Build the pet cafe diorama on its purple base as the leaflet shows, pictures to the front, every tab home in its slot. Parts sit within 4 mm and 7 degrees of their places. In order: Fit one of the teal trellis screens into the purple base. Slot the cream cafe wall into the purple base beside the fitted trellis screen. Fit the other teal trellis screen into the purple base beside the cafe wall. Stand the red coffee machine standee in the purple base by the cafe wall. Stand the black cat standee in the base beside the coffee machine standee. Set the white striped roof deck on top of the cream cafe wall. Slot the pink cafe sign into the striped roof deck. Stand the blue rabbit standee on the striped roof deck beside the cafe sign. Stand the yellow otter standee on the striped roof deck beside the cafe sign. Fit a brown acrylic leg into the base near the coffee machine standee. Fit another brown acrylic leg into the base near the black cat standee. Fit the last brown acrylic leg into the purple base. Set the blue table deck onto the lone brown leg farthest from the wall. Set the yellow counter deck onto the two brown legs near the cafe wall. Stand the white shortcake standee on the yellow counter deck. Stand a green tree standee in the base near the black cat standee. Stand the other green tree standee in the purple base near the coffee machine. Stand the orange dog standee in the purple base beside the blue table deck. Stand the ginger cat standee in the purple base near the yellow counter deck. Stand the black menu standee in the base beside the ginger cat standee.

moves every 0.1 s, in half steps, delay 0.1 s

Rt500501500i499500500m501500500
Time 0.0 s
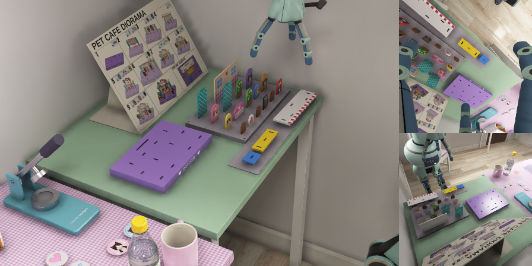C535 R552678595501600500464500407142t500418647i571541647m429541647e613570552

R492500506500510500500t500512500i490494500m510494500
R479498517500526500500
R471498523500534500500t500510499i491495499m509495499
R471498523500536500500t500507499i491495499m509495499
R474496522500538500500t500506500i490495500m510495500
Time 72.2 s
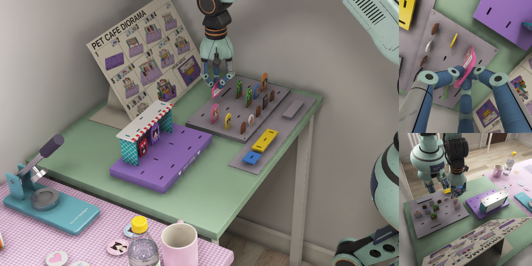C535 R506712613501600500414501551000t500490646i505505645m494504646e567603571

R409468451
R407472451
R408476449498498499500
R407482451
R406486450
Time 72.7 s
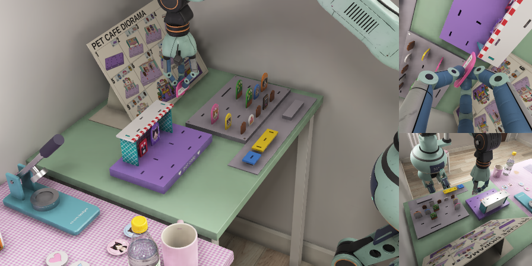C535 R482703600502600500414502551000t500490646i505505645m494504646e556612566

R407492451
R411500452
R431518463
R455534476
R478536490
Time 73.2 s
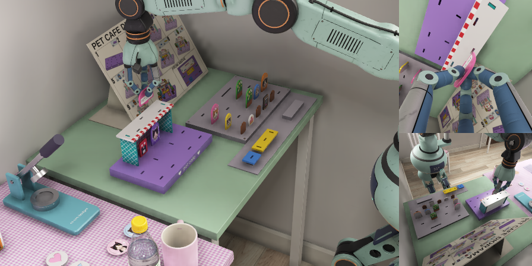C535 R459702588502600499414502550000t500490646i505505645m494504646e540636562

R492532498
R498518501
R499508502499498502500
R500500500
hold
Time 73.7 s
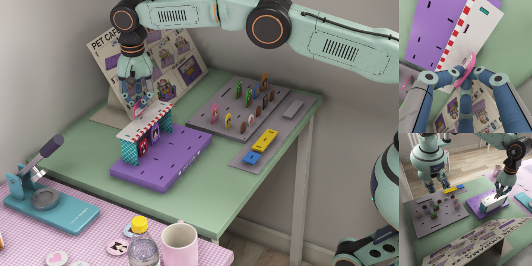C535 R456709586501600499413501550000t500490646i505505645m494504646e538642562

hold
R500506500499496498500
R500512500498494493500
R500514500
R500512500499498498500
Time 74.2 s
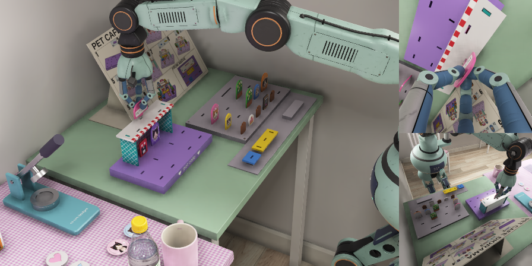C535 R456710586503600498412503548000t500490646i505505645m494504646e537646562

R501508498500498500500
R500510500
R500508500
R500510500
hold
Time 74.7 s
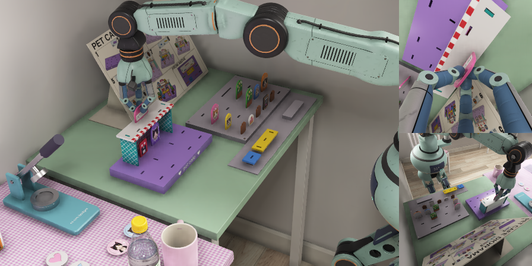C535 R456713586504600498412504546000t500490646i505505645m494504646e537648562

hold
R500502500t500512494i486491491m514491491
Rt500499500i499500500m501500500
Rt500498500i502501500m498501500
R500500500t500496500i503502500m497502500
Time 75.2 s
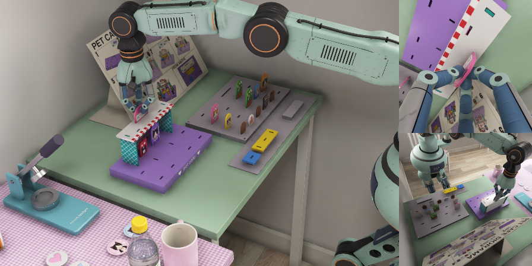C535 R456713586504600498412504546002t500489647i506505646m493505647e537648562

R500490500t500491500i509504500m491505500
R502476501t500490499i509504500
R507460506t500495500i508503501m493503500
R516452517m496501500
R539460533
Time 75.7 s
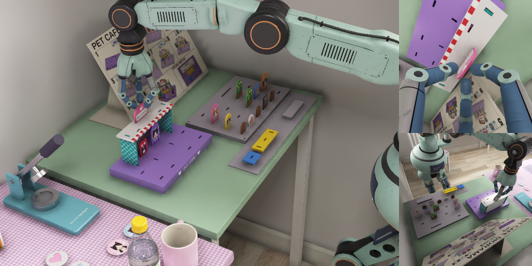C535 R457707587504600498412504546022t500479646i515510646m485510646e537646562

R563476550500502500500i502500500
R578490558
R585502564500502500500i501500500
R587512564502502501500
R587518564
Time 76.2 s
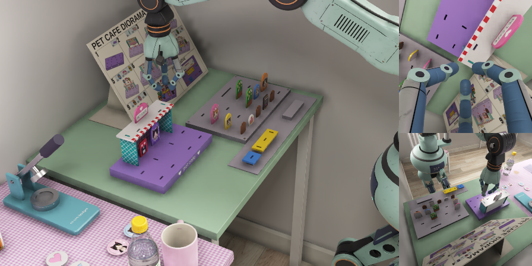C535 R475703601503600498412504548024t500480647i517510647m483510646e549622568

R587520564500502500500
R587522564500502500500
R585524564
R585526564502502501500
R583530563
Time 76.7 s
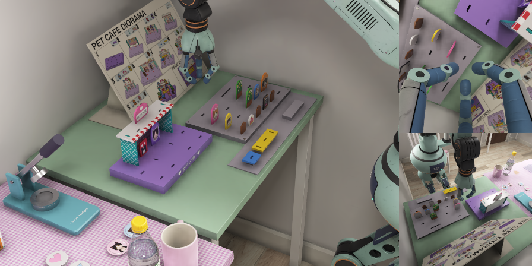C535 R499709619502600498413502549024t500480647i517510647m483510646e561610574

R583530563
R583532561501502498500
R583534561
R581536561502502501500
R581538561
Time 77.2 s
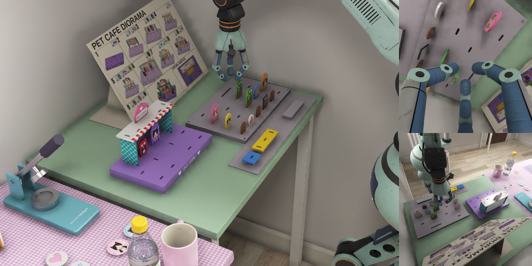C535 R521718635502600499414502550024t500480647i517510647m483510646e570608582

R578542558502502501500
R569546553
R550550538
R528552520
R508542508
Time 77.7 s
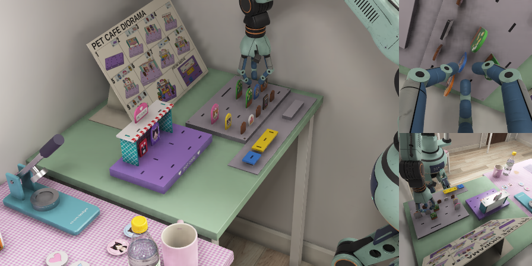C535 R539730648501600499414501551024t500480647i517510647m483510646e575611592

R501532502
R500520500
hold
hold
R501502498t500502500i498499500m502499500
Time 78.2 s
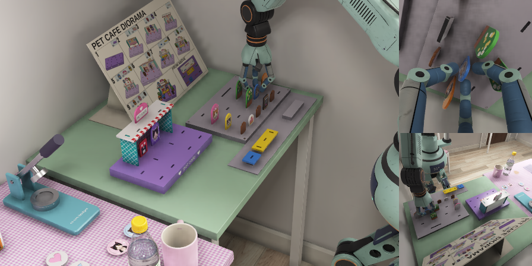C535 R539736649501600500414501551024t500480647i517510647m483510646e574615595

Rt500505500i496498500m504498500
R500502500i496498500
Rt500505500i495497500m504498500
Rt500505500i495497500m504498500
Rt500505500i495497500m504498500
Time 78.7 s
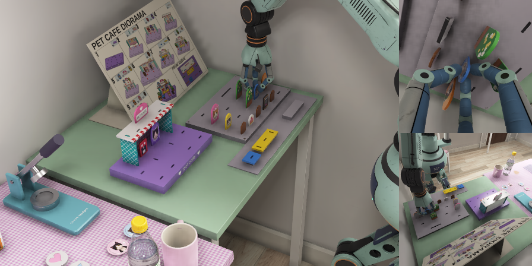C535 R539737649501600500414501551012t500486647i512507647m488507647e574615595

Rt500505500i495497500m504497500
Rt500500499i497498500m504497500
Rt500499500i500500499m505497500
Rm505496499
Rt500501499i498498499m502498499
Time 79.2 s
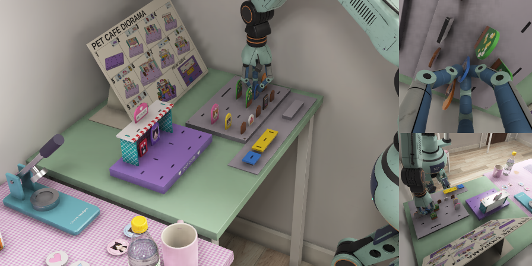C535 R539737649501600500414501551006t500487647i509506647m492505647e574615595

Rt500511495i487492493m510493493
Rt500519489i477486484m520488484
Rt500524485i473484478m526484477
hold
R500492500t500522486
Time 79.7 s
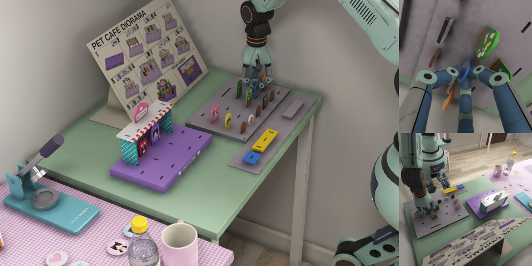C535 R539737649501600500414501551000t500489646i505504645m495503646e574615595

R500480500
R501462498
R502448492
R500430477
R494418461
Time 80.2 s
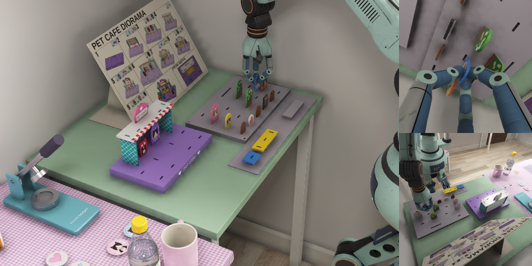C535 R540728648501600500414501551000t500489646i505504645m495503646e575611592

R482420442
R471430430
R460442423
R451452419
R445462419
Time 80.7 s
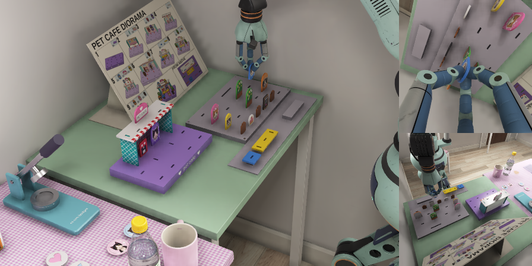C535 R532709630501600500414501551000t500489646i505504645m495503646e579597578

R438468420
R434474421
R432478422
R429482425
R426486429498498499500
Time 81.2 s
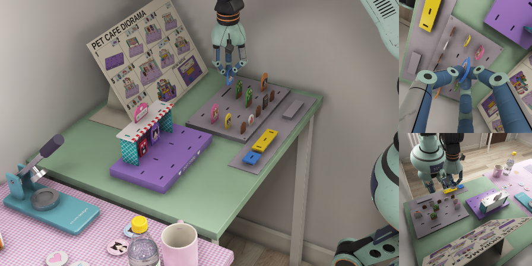C535 R515701609501600501414501551000t500489646i505504645m495503646e576594566

R421488430
R419490431
R420494434499500502500
R415496436
R414498440
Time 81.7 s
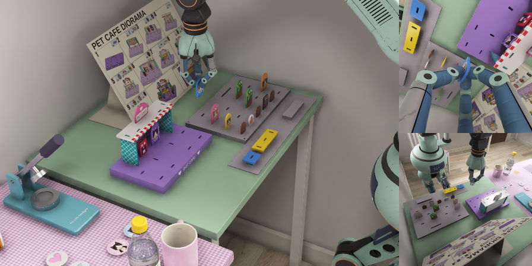C535 R494698590502600500414501551000t500489646i505504645m495503646e567598560

R412500442
R409502445
R407504451499498502500
R407508459
R410514466
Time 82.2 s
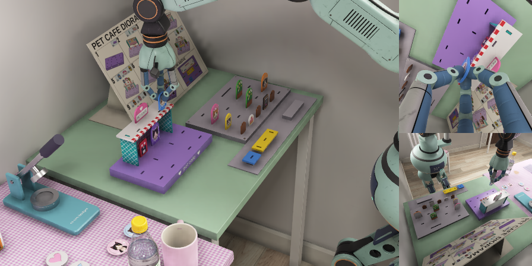C535 R469698576502600501413501550000t500489646i505504645m495503646e552612556

R427526479
R449534491
R473534499
R492530500
R500518500
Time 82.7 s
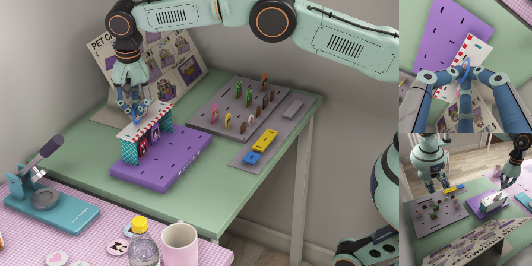C535 R455706572502600500413501550000t500489646i505504645m495503646e539635554

R500506500
hold
hold
R499506502499496498500
R498512501499494498500
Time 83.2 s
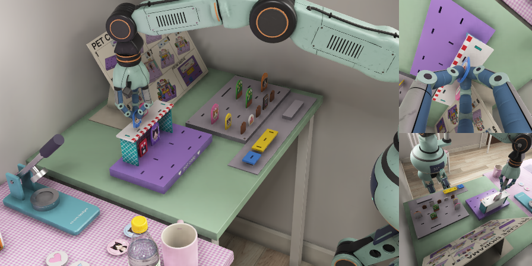C535 R455708572501600500413501550000t500489646i505504645m495503646e539635554

R498514501499496498500
R498508499
R500508500
R500510500
R500510500
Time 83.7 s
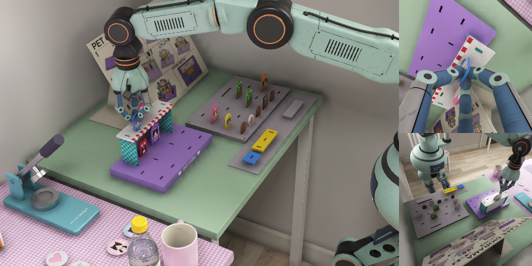C535 R454711572503600499412503547000t500490646i505504645m495503646e537639555

R500508500t500521487
R500506500
hold
hold
R500500500t500511494i486492490m514492490
Rt500499500i499500500m501500500
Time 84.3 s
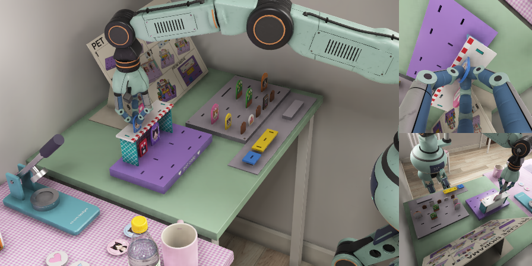C535 R454712572503600499412503547000t500489646i505504645m495503645e537639555

Rt500498500i502501500m498501500
Rt500496500i503502500m497502500
Rt500492500i509505500m491505500
R500498500t500490500i509504500m491505500
R500488500t500495501i508504501
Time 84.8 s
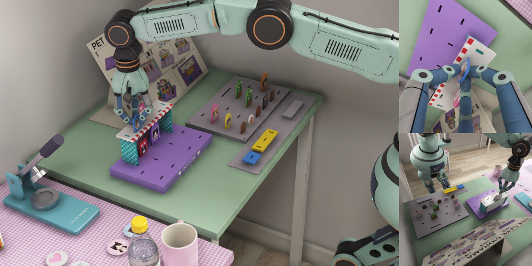C535 R454712572503600499412503547017t500480646i512508646m487508646e537639555

R500476500t500500501
R503462503t500502500m498501501
R512454509
R541460525i501500500
R567478543
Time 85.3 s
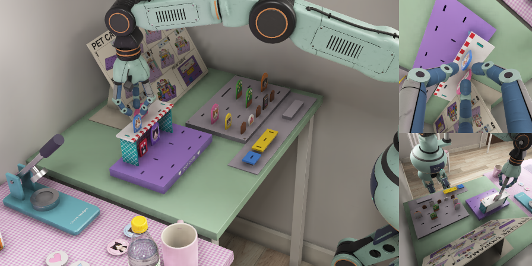C535 R456703573503600499412503547023t500480646i517510646m483510647e539635555

R584498551500502500500
R587516554
R584526551500502500500
R584532551
R582536549500502500500
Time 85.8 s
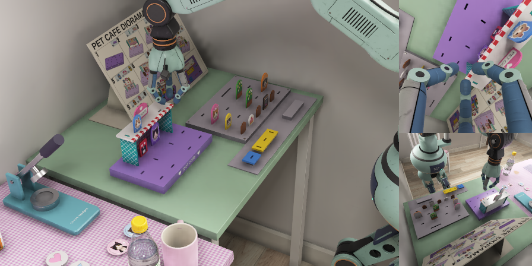C535 R478706587502600499413502549024t500480646i517510646m483510647e553613560

R582540549
R580542548502502501500
R580546550
R580548550500502500500
R575550546500504500500
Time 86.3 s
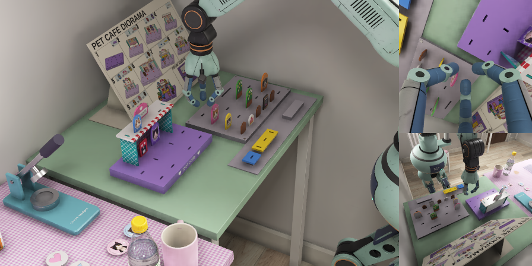C535 R503718601501600499413501550024t500480646i517510646m483510647e563604567

R568556541
R555558535
R534554521
R514548508
R504538501
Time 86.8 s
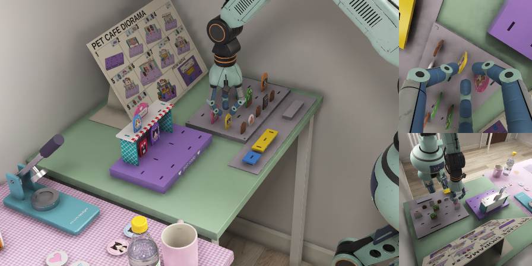C535 R515732609501600499414501551024t500480646i517510646m483510647e564606573

R499526502
R500514500
hold
R498500499
hold
R500500500t500505500i496498500m505497499
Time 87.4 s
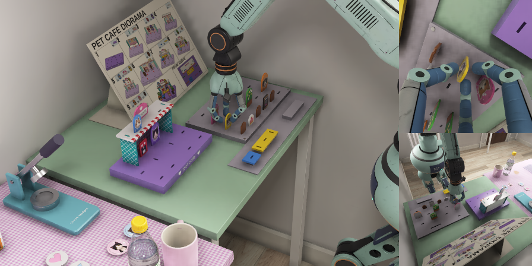C535 R515737609501600499414501551024t500480646i517510646m483510647e562610575

R502500499
R504500499i496498500m505497500
Rt500505500i496498500m504498500
Ri496498500m504498500
Rt500505500i496498500m504497500
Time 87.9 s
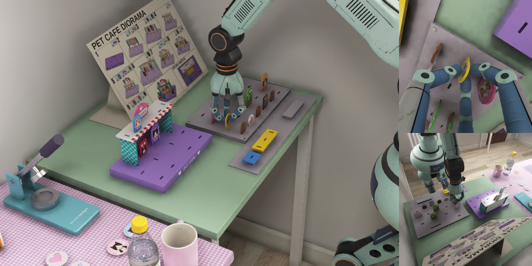C535 R515737609501600500414501551011t500487646i512507647m489507647e562609575

Rt500505500i496497500m504497500
Rt500499500i496497500m500499500
Ri495497500
Rt500499499i495496499m499500499
Rt500506498i494496497m506496497
